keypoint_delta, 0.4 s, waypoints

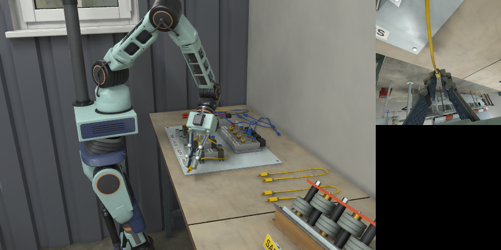R -2 530 1107, -28 76 -59, 91 1 -42, 13. Base. Camera 1454, -1 33 94, 100 3 0

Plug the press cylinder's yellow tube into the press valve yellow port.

R497356499557545562537545580
